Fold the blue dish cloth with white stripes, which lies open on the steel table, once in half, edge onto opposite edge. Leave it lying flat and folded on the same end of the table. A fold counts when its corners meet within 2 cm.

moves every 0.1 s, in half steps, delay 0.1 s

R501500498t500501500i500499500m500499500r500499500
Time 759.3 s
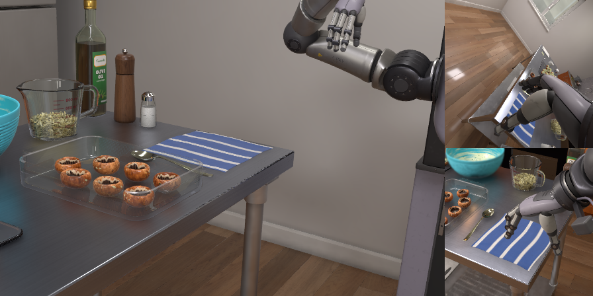C518 R570544561500600500450500413080t513490603i518589604m503590605r489590602e554549632

R487502494t500509501i500491501m500491500r500491500
R462504486t500511501i500486501m500488500r500488500
R431510477t500514501i500486501m500488500r500489500
R403516469t500513500i500488500m500488500r500488500
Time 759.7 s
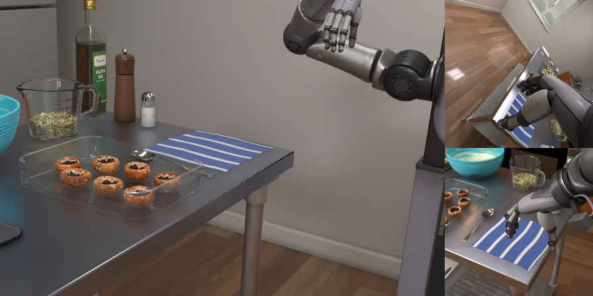C518 R566544560500600500450500413067t513499604i518578605m503580605r490580602e554549632

R384520464t500512500i500489500m500488500r500488500
R376524462t500506500i500495500m500492500r500492500
R374528461t500509500i500496500m500498500r500494500
R374532461500502503500t500503500i500497500m500496500
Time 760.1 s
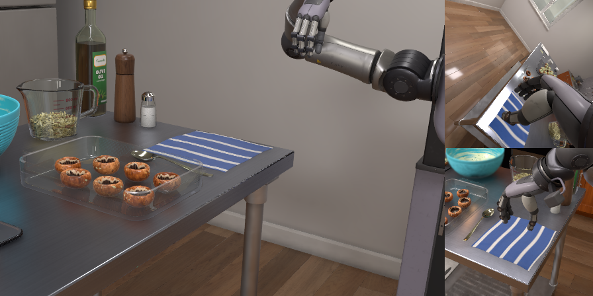C518 R548547555501600500450500413044t513511605i518567606m503568605r490568602e553552632

R376538462t500501500i500498500m500499500r500497500
R376542462t501510498i500492499m500494499
R379548462499502502500t500500499i500499500m500499500
R381552461t500499500i500501500m500499500
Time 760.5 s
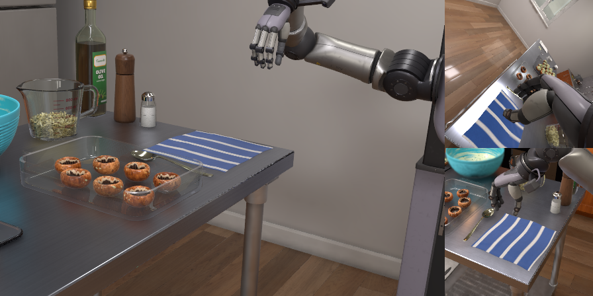C518 R527554549500600500450500414032t513518604i518561605m503564605r490565602e552552629

R384560464499502502500
R389568465
R395576467499502502500e489502460
R402584468499502502500
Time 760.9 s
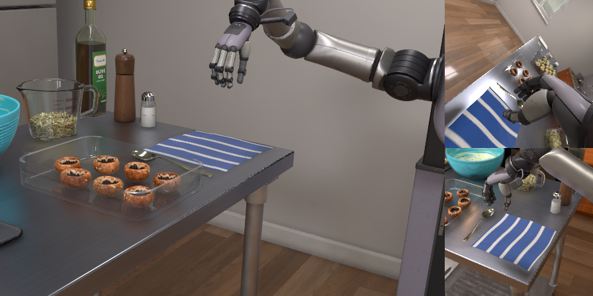C518 R508564543501600500449500414037t513514604i518564605m503564605r490565602e551551624

R414590472
R427592476499502502500
R446584481
R462572486
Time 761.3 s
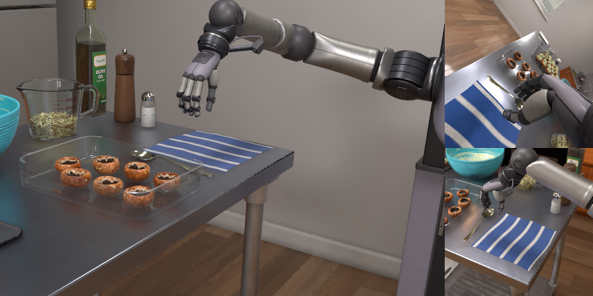C518 R494579539501600500448500414037t513514604i518564605m503564605r490565602e549551617

R476550491
R488528495
hold
hold
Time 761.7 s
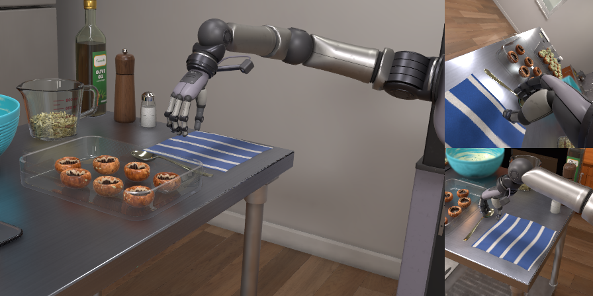C518 R490587537500600500448500415037t513514604i518564605m503564605r490565602e548553614

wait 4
R504496501
hold
hold
hold
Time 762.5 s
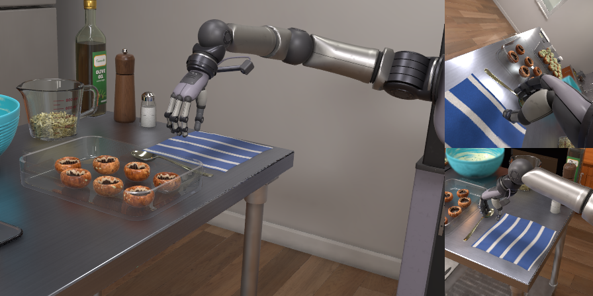C518 R490587537500600500448500415037t513514604i518564605m503564605r490565602e548553614

R503500500
R500518500
R496538502
R493552502
R492552504500502500500
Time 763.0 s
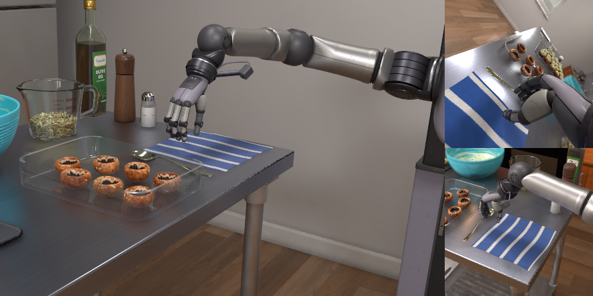C518 R489591537500600500448500415037t513514604i518564605m503564605r490565602e548554614

R495548503
R499542502
R502534501
R503524500
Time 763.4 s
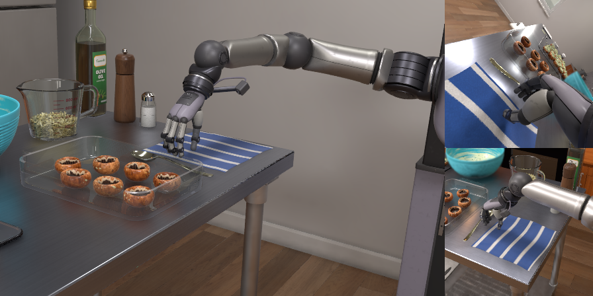C518 R488599538500600500447500415037t513514604i518564605m503564605r490565602e548556615

R503514500
hold
hold
hold
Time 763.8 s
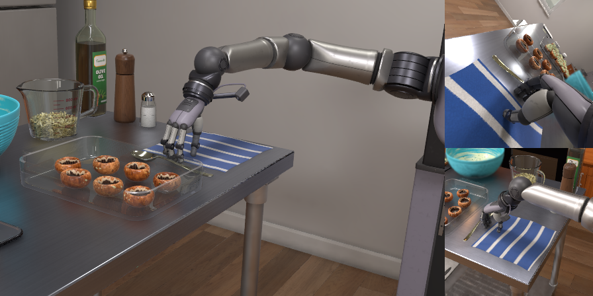C518 R488601538500600500447500415037t513514604i518564605m503564605r490565602e548557615

hold
Rt500504500i500495500m500496500r500496500
Rt500505500m500495500r500495500
Ri500494500m500495500r500495500
Rt500504500i500494500m500495500r500495500
Rt500504500i500494500m500495500r500495500
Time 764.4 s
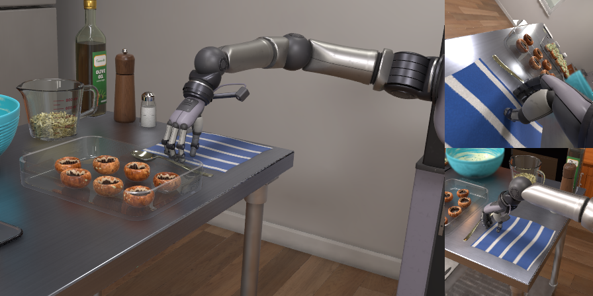C518 R488601538500600500447500415029t513518604i518559606m503560605r490560602e548557615

Rt500504500i500494500m500495500r500495500
Rt500504500i500494500m500495500r500494500
Rt500505500i500494500m500495500r500494500
Rt500505500i500494500m500495500r500494500
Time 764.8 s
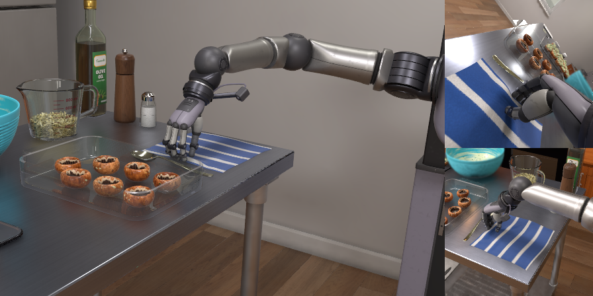C518 R488601538500600500447500415019t513521605i518552606m503554605r490554602e548557615

Rt500505500i500493500m500495500r500494500
Rt500505500i500493500m500495500r500494500
Rt500505500i500493499m500495500r500494500
Rt500505500i500493498m500495500r500494500
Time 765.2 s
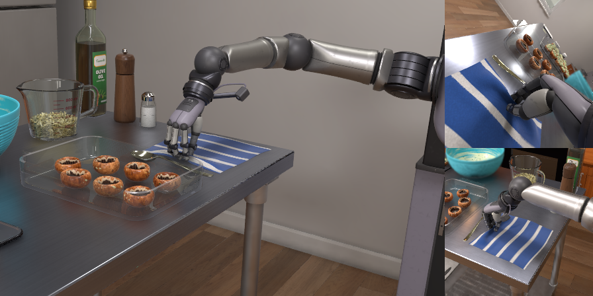C518 R488601538500600500447500415007t513527605i518545606m503548605r490547603e548557615

Rt500505500m500495500r500494500
Rt500506500m500495500r500495499
Rt500507500m500494500
Rt500506498i499496498m500498499
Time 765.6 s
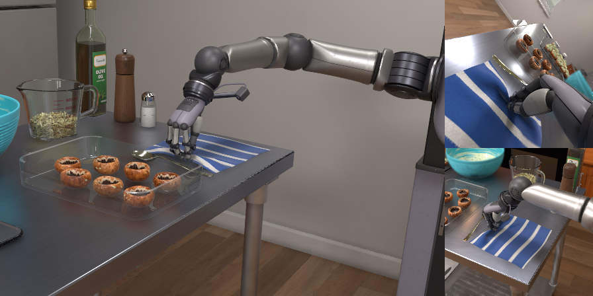C518 R488601538500600500447500415000t512529605i518541605m503542606r489540603e548557615

Rt501511496i499493497m500497498
Rt502516494i499491496m500496497
Rt502515495
hold
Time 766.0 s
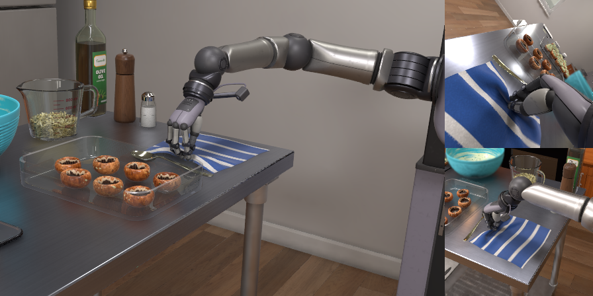C518 R488601538500600500447500415000t512531605i520541605m503540605r489538602e548557615

hold
R505488507489500507500
R510476513477500515500
R517462527466500522500
R525454536461500525500
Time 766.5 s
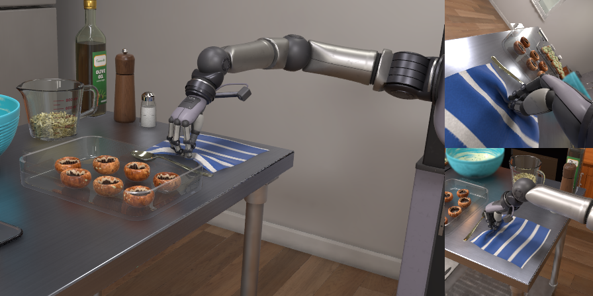C518 R488599539496600493447492415000t512531605i520541605m503540605r489538602e548558618

R531454544458500525500
R534456549458498525500
R538460555458498525500
R540464559461500525500e558568590
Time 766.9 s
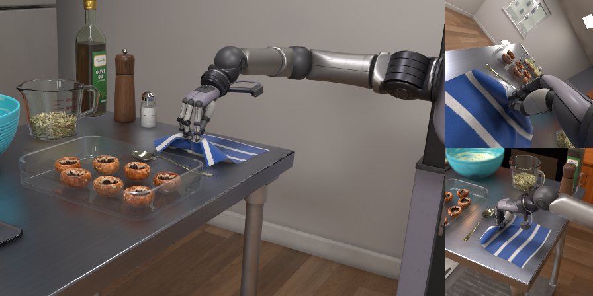C518 R492592545482594471451465420000t512531605i520541605m503540605r489538602e553566635

R543470561464500522500e563564581
R544476565468500520500e570560576
R545484568470500517500
R543492567476500514500
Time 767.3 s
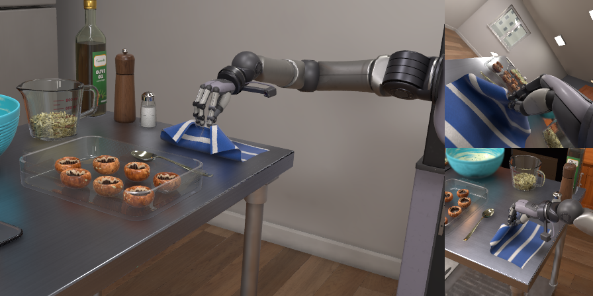C518 R499587555470583453457444429000t512531605i520541605m503540605r489538602e563577649

R531496547484500510500
hold
hold
R503500500
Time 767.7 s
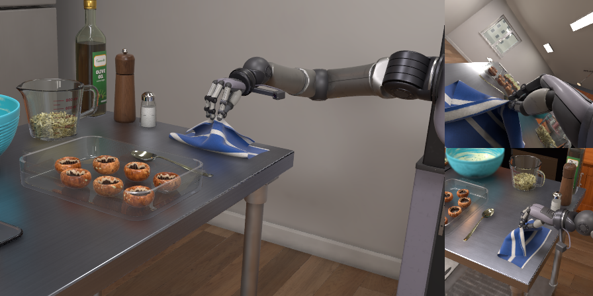C518 R503586562466576445460436435000t512531605i520541605m503540605r489538602e573585657

hold
hold
hold
hold
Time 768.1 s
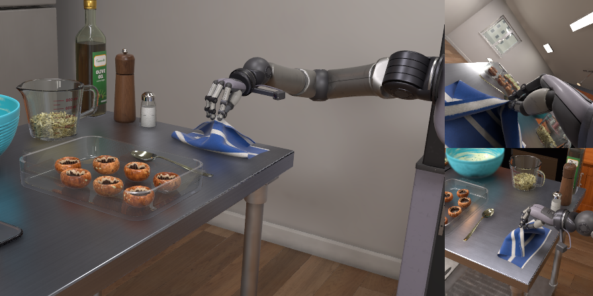C518 R503586563466576445460436435000t512531605i520541605m503540605r489538602e573585657

hold
hold
hold
hold
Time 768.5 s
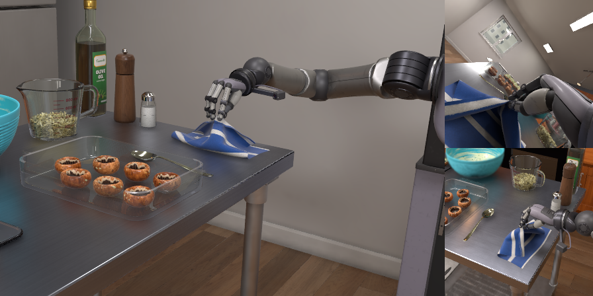C518 R503586563466576445460436435000t512531605i520541605m503540605r489538602e573585657

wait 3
R508506509
R515512520
R520522527501500498500
R519528524504500498500
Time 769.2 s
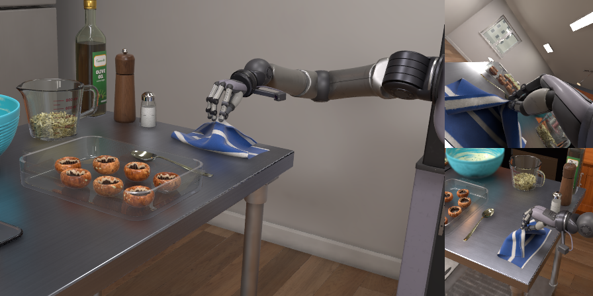C518 R504588564466577445460436435000t512531605i520541605m503540605r489538602e574586658

R516536518505500497500
R513540513505500497500
R508542509
R506540505
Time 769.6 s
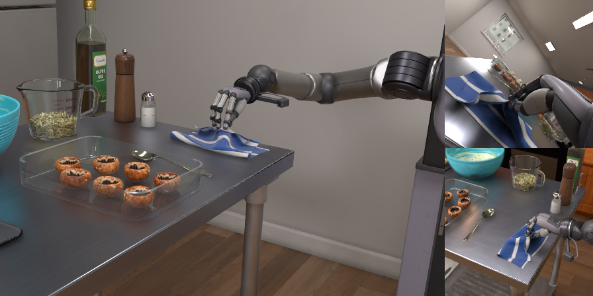C518 R507594568467578447459438433000t512531605i520541605m503540605r489538602e578588660

R503528503
hold
hold
hold
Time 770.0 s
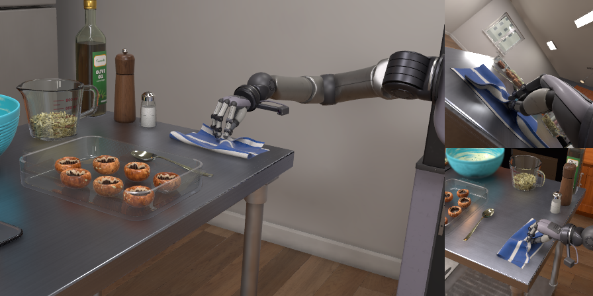C518 R507598569467579448459438433000t512531605i520541605m503540605r489538602e580588661

hold
hold
hold
R501498496
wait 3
R501498496507500495500i497492497m501497499
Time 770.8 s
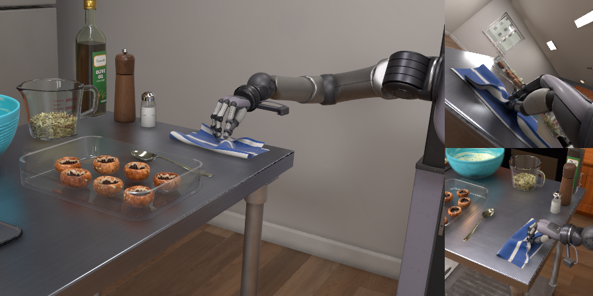C518 R507598568467579448459438433000t512531605i520541605m503540605r489538602e580588661

R501496496514500493500t501507497i498498499m501503500r499505501
R499494494519500490500t500496499i499509501m500513501r499512501
R499492494520500488500t501488499i499517500m500516500r499519501
R498490493523500485500t501486500i499521500m500518500r500517500
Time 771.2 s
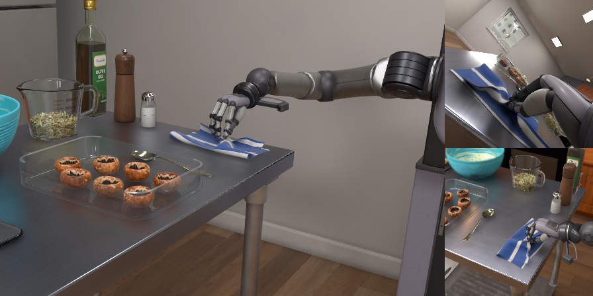C518 R507598568471583453456445429002t512530604i518543606m503547605r489546603e578586661

R496486492526500485500t501489500i499515499m500511500r501511499
R493478489530500483500t500495500r501506499
R493464486534500481500t500499500i500502500
R491446482535500480500
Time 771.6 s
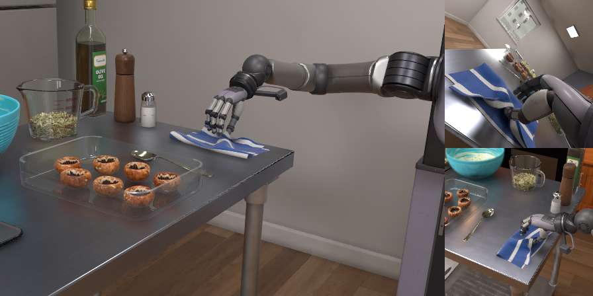C518 R506596567479592466452460422030t513518604i518561606m503561605r489560602e572581658

R492428478532500480500
R491412477528500482500
R492404478524500486500
R494412482520500488500
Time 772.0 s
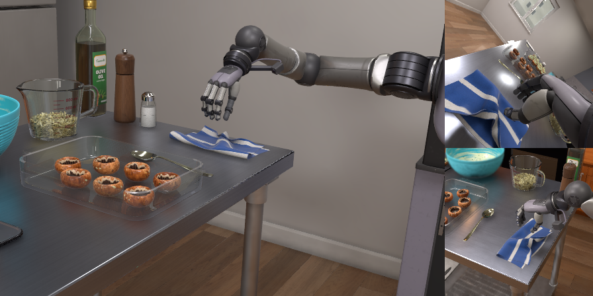C518 R505584565490598483449480417030t513518604i518561605m503561605r489561602e563573650

R497428487515500492500
R499452492
hold
R501490498
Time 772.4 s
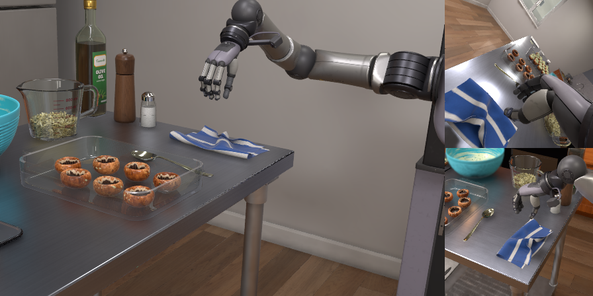C518 R504574563494599490448489415030t513518604i518561605m503561605r489561602e556567641

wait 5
R502500501
hold
hold
hold
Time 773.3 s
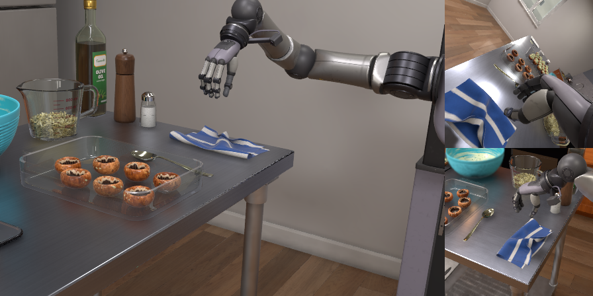C518 R504573563494599491448489415030t513518604i518561605m503561605r489561602e556567641

R503502500503484500500t500496500i500504500m500504500r500504500
R506504499503468500500t500489500i500511500m500511500r500511500
R506508499503456500500t500489500i500511500
R506510499501450498500
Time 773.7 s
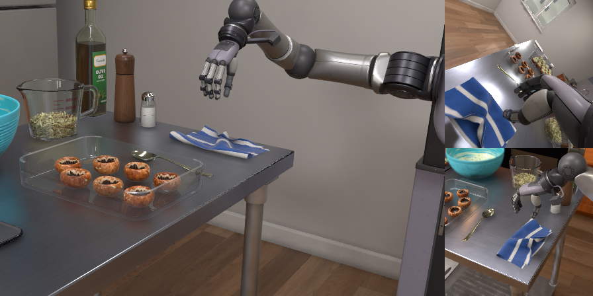C518 R504574564495600491457490410043t513512605i518567606m503568606r489568602e556566641

R504514501501450498500
R507516501503448500500
R507518501503448500500
R507520501503448500500
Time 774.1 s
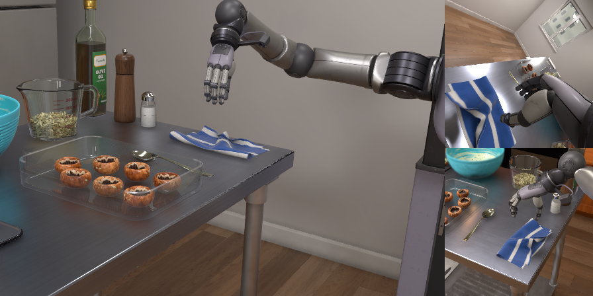C518 R505576564498600492484492402052t513507604i518572605m503572605r489572602e555565639

R507522501503450500500
R507522501503450500500
R507524501503450500500
R507524501504448501500
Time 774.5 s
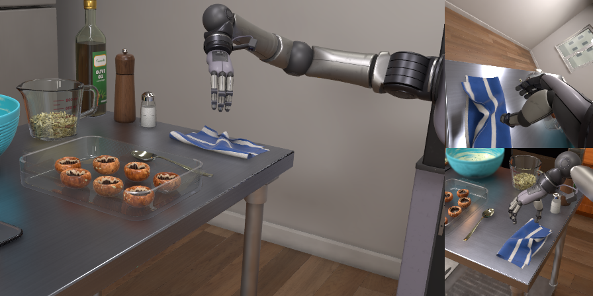C518 R506580564501600493512493401053t513507604i518572605m503572605r489572602e553564635

R506526499503448503500
R506528499503448503500
R507528501502450501500
R507528501502450501500
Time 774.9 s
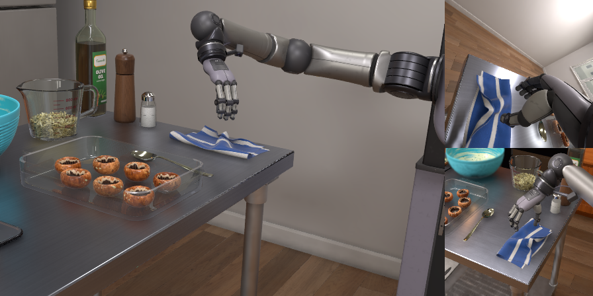C518 R507585564502600496541495409053t513507604i518572605m503572605r489572602e551562630

R507530501502450501500
R507532501503450503500
R507532501503448503500
R507534501503452503500
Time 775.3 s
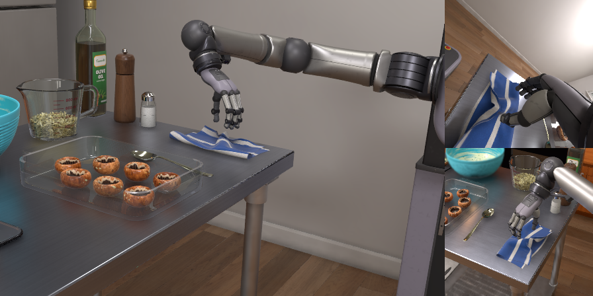C518 R508590565502600497565497424053t513507604i518572605m503572605r489572602e549560624

R506534499502466501500
R504536501
R503534500500492500500
R503532500
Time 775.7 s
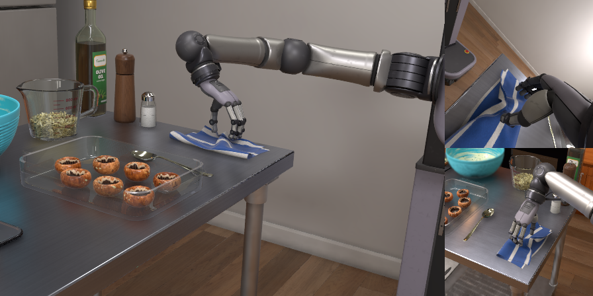C518 R508596565502600499578498437053t513507604i518572605m503572605r489572602e548560619

R503526500
R503522500
hold
hold
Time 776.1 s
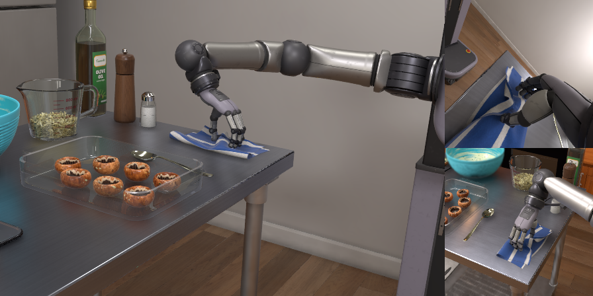C518 R508600565502600499578498438053t513507604i518572605m503572605r489572602e548561619

hold
hold
Rt500499500i500501500m500502500r500502500
R503500500t500489500i500510500m500510500r500510500
Rt500483499i500511500m500514500r500514500
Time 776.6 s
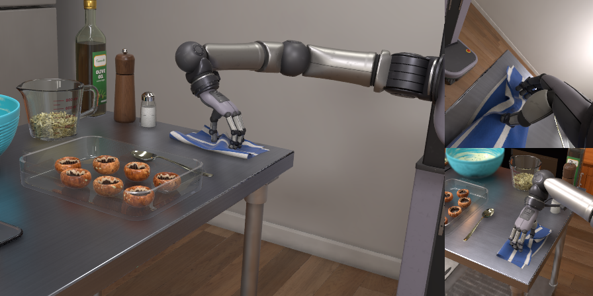C518 R508601565502600498578498438054t512506604i518573606m503573605r489573602e548561619

Rt500483497
Rt501488497i500505500
R500500500t501497499
Rt500504502
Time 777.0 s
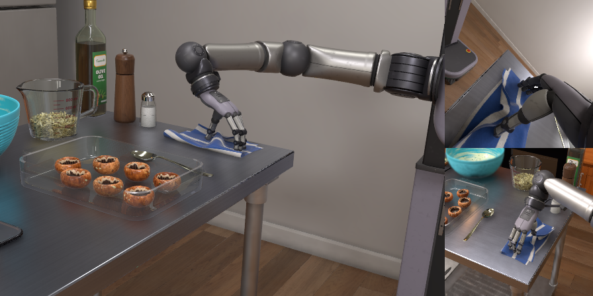C518 R508601565502600498578498438080t513487602i518585606m503586605r489586602e548561619

Ri500499500r500496500
R503500500t500509503i500497501m500499500r500495500
Rt500511503i500494501m500497500r500495500
R503500500502500501500t500510502m500496500r500496500
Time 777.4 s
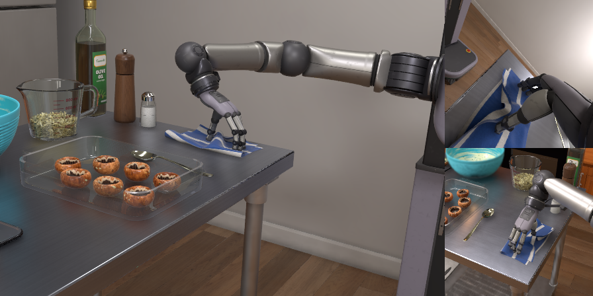C518 R508601565502600498578498438079t513493604i518584606m503586605r489582602e548561619

Rt500505501i500497500
R501502498t500501500i500501499r500498500
Ri500501499r500498500
Rt500499500r500498500
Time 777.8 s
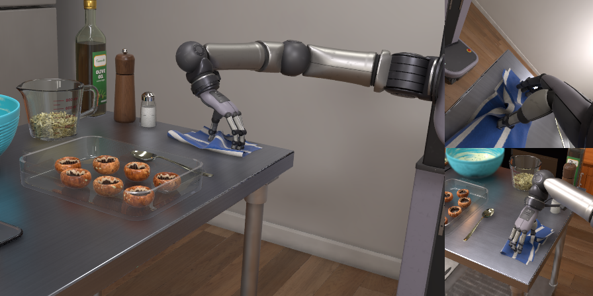C518 R508601565501600499578499438071t513497605i518580606m503582605r489579602e548561619

Rr500498500
Rt500499500
Ri500501500
hold
R503498500t500499500
R503486500
R500468500502504501500
R498446499502512501500t500499500i500502500m500503500r500503500
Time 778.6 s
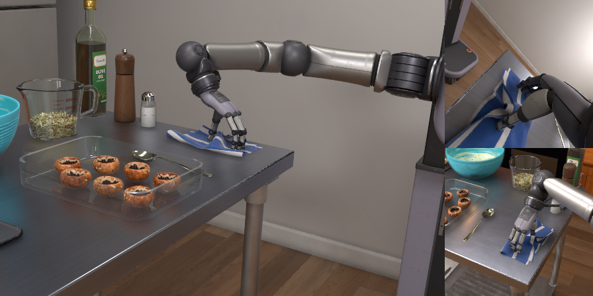C518 R508601565501600499578499438073t512495605i518581606m503582605r489577602e548561619

R498434496500522500500t500498499m500504500r500509500
R494432495500534500500i500502500
R489440491500542500500i500503500
R486452491500546500500t500499500
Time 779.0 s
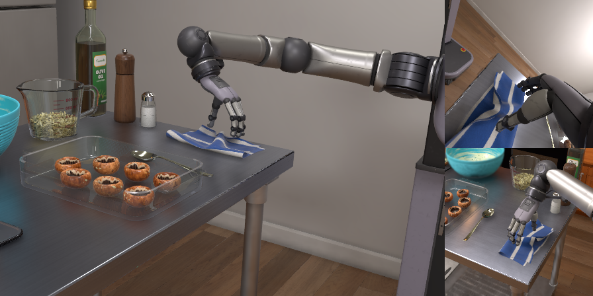C518 R507592564501600500571499430077t512494604i518583606m503585605r489584602e548559620

R488466490500544500500
R492480494499530502500
hold
R500494497
